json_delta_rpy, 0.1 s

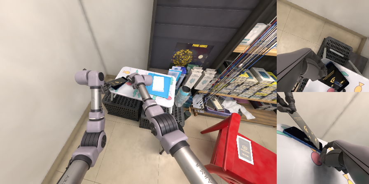R 784 24 552, 26 17 -95, 79 53 31, 0, tips 32 78 94, 26 110 121, 5 40 64, -11 38 59, -27 36 54. L 705 191 628, 66 -59 -47, 27 -39 88, 0, tips 15 -43 124, 21 -53 126, 5 -52 125, -12 -43 56, -28 -40 51. Base. Head -3 53. Camera 234 -4 1150, 60 -3 -80, -5 -100 0

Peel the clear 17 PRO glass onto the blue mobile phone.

{"left": {"position": {"x": 2.2, "y": -1.6, "z": 0.0}}}
